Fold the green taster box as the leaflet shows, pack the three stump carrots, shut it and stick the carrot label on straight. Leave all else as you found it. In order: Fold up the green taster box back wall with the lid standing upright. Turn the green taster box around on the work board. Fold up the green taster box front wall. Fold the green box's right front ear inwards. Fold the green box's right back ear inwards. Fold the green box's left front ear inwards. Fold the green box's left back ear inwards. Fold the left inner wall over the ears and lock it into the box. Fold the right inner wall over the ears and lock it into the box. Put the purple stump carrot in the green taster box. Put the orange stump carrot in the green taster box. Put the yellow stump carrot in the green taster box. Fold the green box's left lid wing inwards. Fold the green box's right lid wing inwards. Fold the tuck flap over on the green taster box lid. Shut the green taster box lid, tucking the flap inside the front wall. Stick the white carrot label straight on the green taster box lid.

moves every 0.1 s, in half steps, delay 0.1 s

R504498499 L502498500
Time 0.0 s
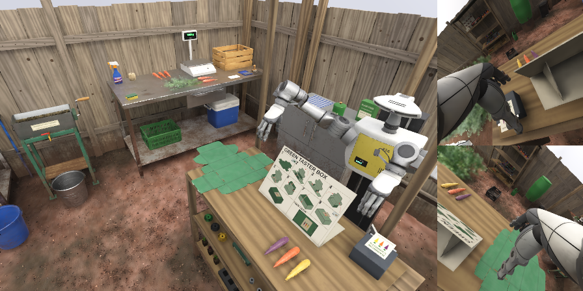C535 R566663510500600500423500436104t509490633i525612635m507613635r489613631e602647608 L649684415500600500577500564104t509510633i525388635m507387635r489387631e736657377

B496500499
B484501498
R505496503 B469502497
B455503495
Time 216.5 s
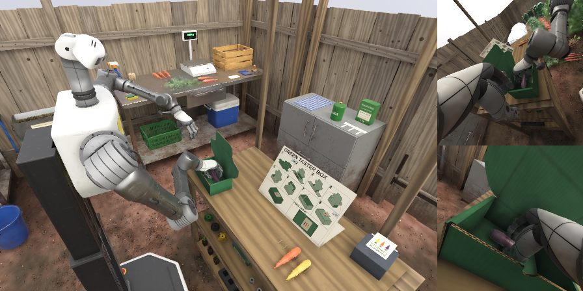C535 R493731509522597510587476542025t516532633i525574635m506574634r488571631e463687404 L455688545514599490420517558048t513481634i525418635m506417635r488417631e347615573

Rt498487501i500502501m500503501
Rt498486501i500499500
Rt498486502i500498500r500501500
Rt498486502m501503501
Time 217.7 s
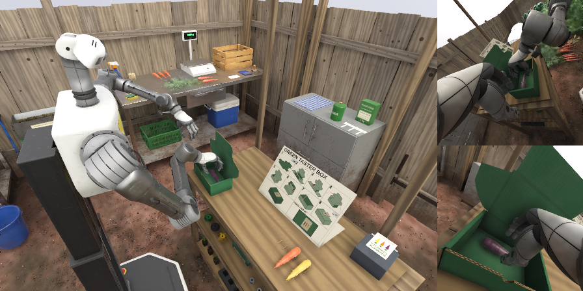C535 R491716508520598510588478542044t513518635i525577636m507579635r488578631e465686404 L455688545514599490420517558048t513481634i525418635m506417635r488417631e347615573

R481440463496502509500t500501500i500503500m500501500r500503500
R518466434495508505500
R548486410497514505500t500499500
R557492400499514504500e520510433
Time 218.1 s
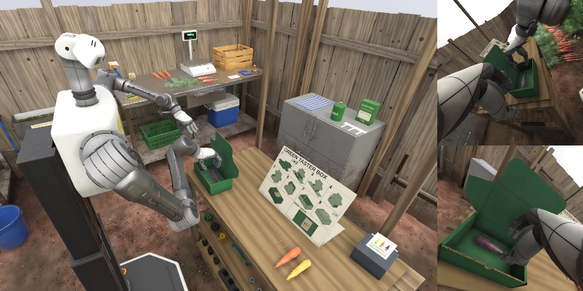C535 R490706498515599507590484539043t514521634i525580636m507580635r488581631e466687402 L455688545514598490420517558048t513481634i525418635m506417635r488417631e347615573

R557492400498514502500e522506431
R555494402498514502500e518504434
R555494404496516503500e514502434
R555492404496516503500e514500434
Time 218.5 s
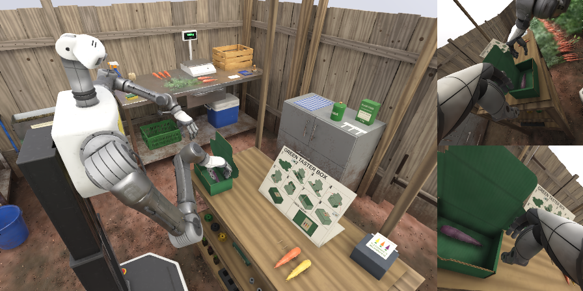C535 R502705478513599505594487530043t514521634i525580636m507580635r488581631e469689386 L455688544514599490420517558048t513481634i525418635m506417635r488417631e347615573

R555492404498516502500e513496437
R558496406498518502500e509496439
R562496407498524502500e507496450
R563496411498530502500e505496460
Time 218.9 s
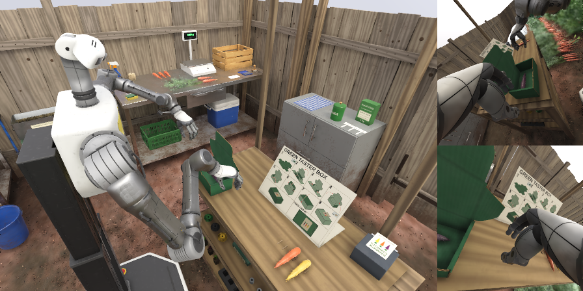C535 R514704458511599502598489518043t514521634i525580636m507580635r488581631e471689372 L455688545514599490420517558048t513481634i525418635m506417635r488417631e347615573

R562498417498536500500e503496473
R561502423500538500500e503496483
R562502427500538500500e504496489
R560502430500538500500e507496495
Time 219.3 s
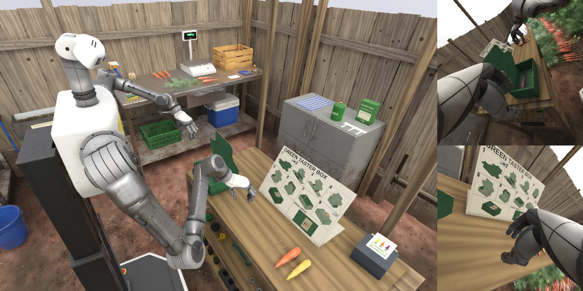C535 R528704441509600500599491492043t514521634i525580636m507580635r488581631e472688365 L455688545514599490420517558048t513481634i525418635m506417635r488417631e347615573

R560502430498538498500e510496498
R560502430498538498500e512494500
R560502432500540500500e514492501
R560502430500540500500
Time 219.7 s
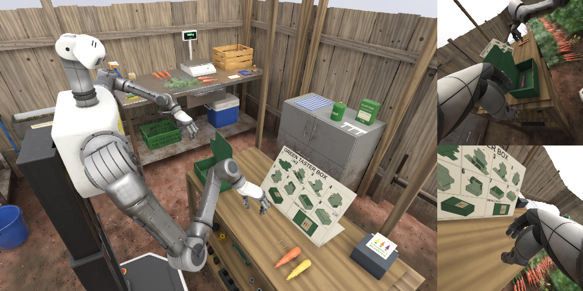C535 R541705426509600497593491465043t514521634i525580636m507580635r488581631e473687363 L455688545514599490420517558048t513481634i525418635m506417635r488417631e347615573

R560500430500538498500
R558500430498538498500
R560502430498538500500
R560502430500538500500e530482507
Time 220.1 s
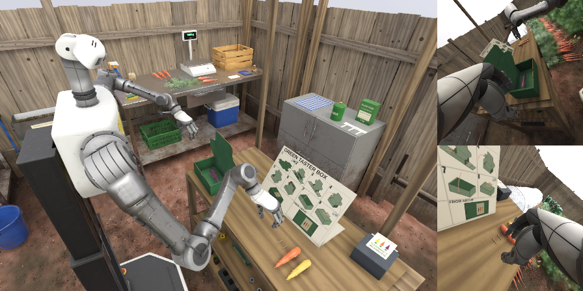C535 R553705412507600495580491440043t514521634i525580636m507580635r488581631e476685364 L455688545514599490420517558048t513481634i525418635m506417635r488417631e347615573

R560502432500538498500e534478506
R560502430500538498500e536476509
R560500430500538500500
R560502430500538500500
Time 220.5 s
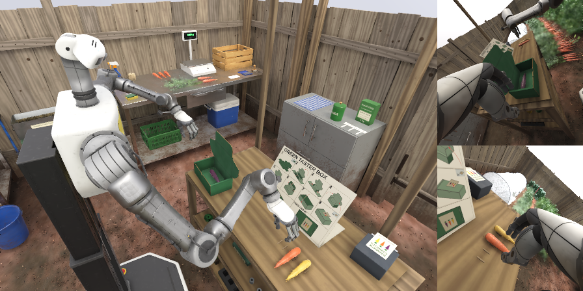C535 R566706397505600493560492421043t514521634i525580636m507580635r488581631e482681365 L455688545514599490420517558048t513481634i525418635m506417635r488417631e347615573

R547500446500530500500
R521500472
R502498491
hold
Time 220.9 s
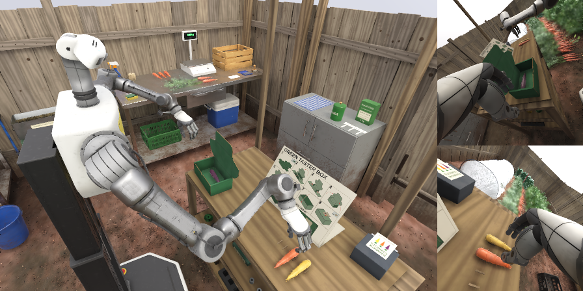C535 R574707388503600493546492411043t514521634i525580636m507580635r488581631e488677367 L456688545514599490420517558048t513481634i525418635m506417635r488417631e347615573

hold
hold
R500536502504500501500
R501572504509500502500
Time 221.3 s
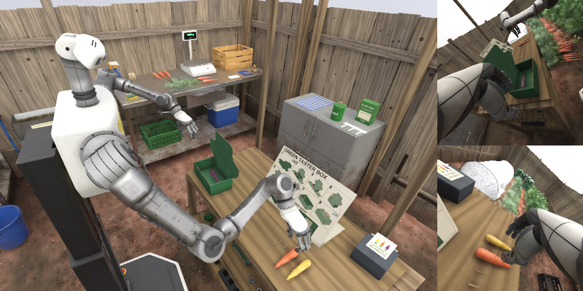C535 R574707388504600493546492412043t514521634i525580636m507580635r488581631e488677367 L455688545514599490420517558048t513481634i525418635m506417635r488417631e347615573

R496586503509500504500e487512507
R496580501509500504500
R498564498
R498548498
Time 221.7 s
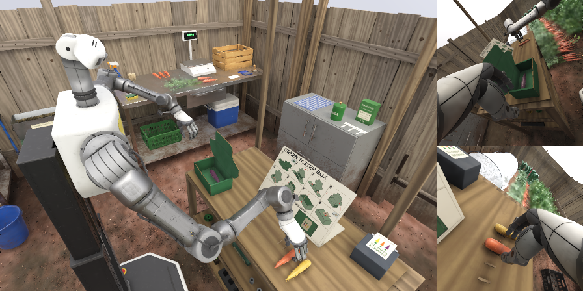C535 R574724390500600499546499411043t514521634i525580636m507580635r488581631e485680368 L455688545514599490420517558048t513481634i525418635m506417635r488417631e347615573

R498536498
R498532498
R498520498
hold
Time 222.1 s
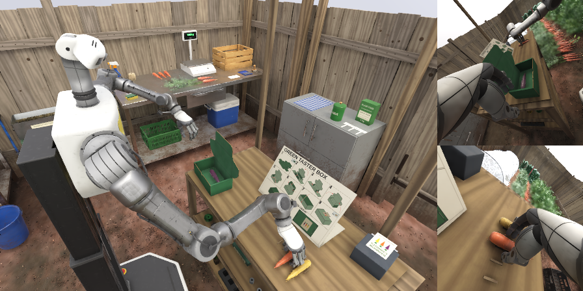C535 R574732390500600499546499411043t514521634i525580636m507580635r488581631e484681370 L455688545514599490420517558048t513481634i525418635m506417635r488417631e347615573

hold
Rt500502500i500498500m500499500r500498500
Rt501506500i500494500m500496500r500495500
hold
Rt501505500i500494500m500496500r500495500
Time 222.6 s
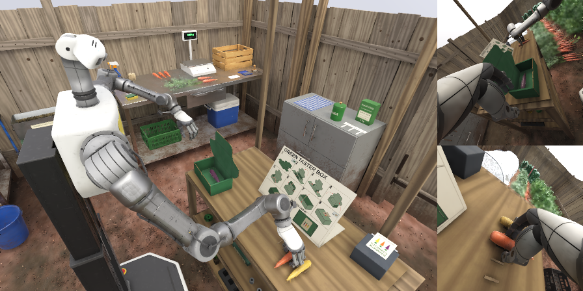C535 R574733390501600499546499411040t514522634i525578636m507579635r488579631e483681370 L455688545514599490420517558048t513481634i525418635m506417635r488417631e347615573

Rt501504500i500494500m500496500r500495500
Rt501504500i500494500m500496500r500495500
Rt501504500i500494500m500496500r500495500
Rt501504500i499494500m500496500r500495500
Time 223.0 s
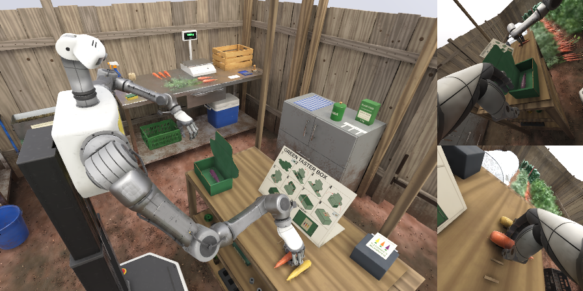C535 R574732390501600499546499411028t515528634i525570636m507574635r488573631e483681370 L455688545514599490420517558048t513481634i525418635m506417635r488417631e347615573

R500500498t500499500i499498500m500496501r500495500
Rm500496500r500495500
Rm500495500r500498500
Rm500494500r500501500
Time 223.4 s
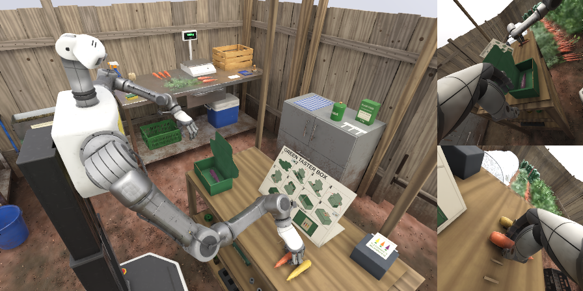C535 R574732390501600499546499411025t515528635i525568636m507570636r488568631e484681370 L455688545514599490420517558048t513481634i525418635m506417635r488417631e347615573

Rm500494500
Rt501505499i500497499m500499499r500499500
Rt501510498i500494498m500498498r500499500
Rt501515496i499491497m500497497r500498499
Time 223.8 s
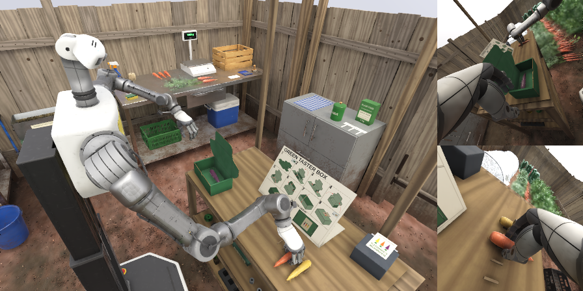C535 R574732389501600499546499411024t515527634i525568636m507567636r488568631e484681370 L455688544514599490420517558048t513481634i525418635m506417635r488417631e347615573

Rt501516496i499491497m500495498r500498499
Rt501515496i499490497
Rt501514497
Rt501514497
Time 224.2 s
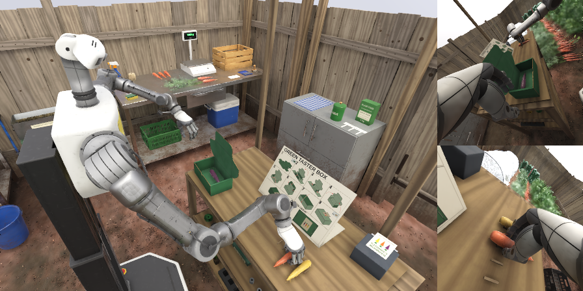C535 R574732389501600499546499411021t515530634i525567635m507568635r488567631e484681370 L455688544514599490420517558048t513481634i525418635m506417635r488417631e347615573

Rt501514497
R498492500t501514496
R498456500498500498500t501514496
R498414502495500497500t501514497
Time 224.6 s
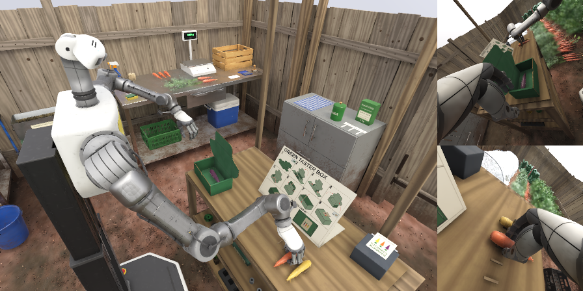C535 R574732390501600499546499411021t515530634i525568636m507568636r488567631e484681370 L455688544514599490420517558048t513481634i525418635m506417635r488417631e347615573

R491394508493496495500t501513497i499492498r500499500e516488487
R479398518493488495500t501514496i499491497
R462424536493478497500t501515496
R448454550496470499500t501515496
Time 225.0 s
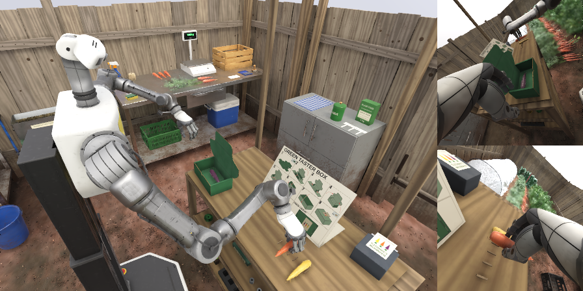C535 R572713392504600495549494413021t515529634i525566636m507567635r488567631e485680367 L455688545514599490420517558048t513481634i525418635m506417635r488417631e347615573

R442480560498464500500t501514496i498492498r500498499
R440492562500462500500t501514496e473516489
R438496562500462500500t501514496e476514490
R438496560500462500500t501514496r501499500e476514492
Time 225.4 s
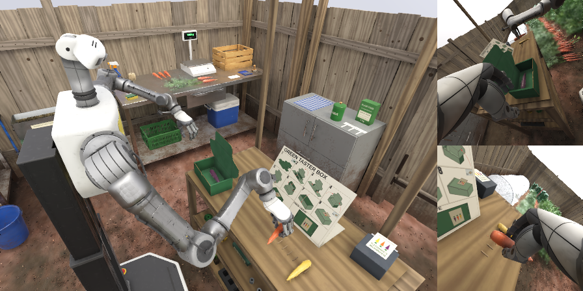C535 R561707404507600494569491428021t515530634i525566636m507567635r488566631e480683365 L455688545514599490420517558048t513481634i525418635m506417635r488417631e347615573

R440496560500462500500t501514497e479512496
R440496562500462500500t500514497e481510497
R440496562500464500500t500514497e484508499
R438498562500464500500t500514496e486508501
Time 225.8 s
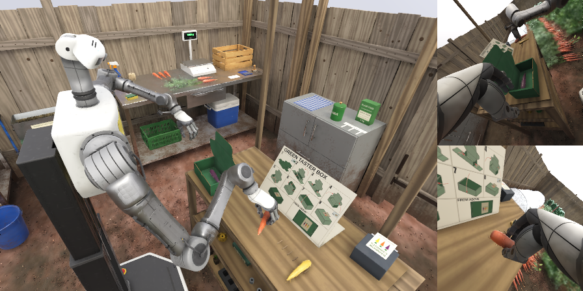C535 R548706418509599495586490450021t515530634i524566636m507567635r489567631e475686363 L455688545514599490420517558048t513481634i525418635m506417635r488417631e347615573

R440496562500462500500t500514496
R440496562500462500500t500514496
R440496560500462502500t500514496
R440496562500462502500t500514496e497502505
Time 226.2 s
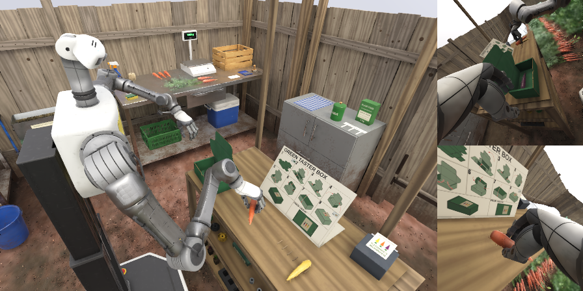C535 R536706432511599497596489475021t515530634i524566636m507567635r489567631e472688364 L455688545514599490420517558048t513481634i525418635m506417635r488417631e347615573

R440496562500462500500t500514496e501500506
R439496564500464500500t500514497e500500512
R438496571502466500500t500514497e500502522
R437498579502466500500t500514497e500502535
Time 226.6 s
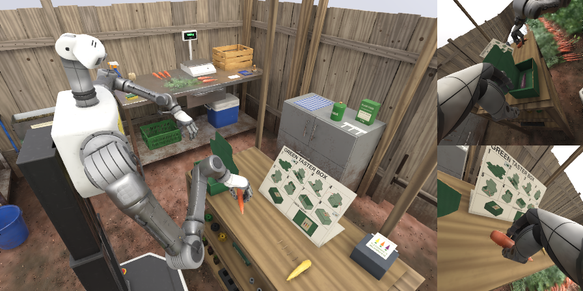C535 R523705446511599499599489502021t515530634i524566636m507567635r489567631e471688365 L455688545514599490420517558048t513481634i525418635m506417635r488417631e347615573

R440500584502472498500t500514496e499504547
R443502586502478498500t500514496e497502558
R446502590502482498500t500514496e496502566
R446504592502484498500t500513497i499492497e495500570
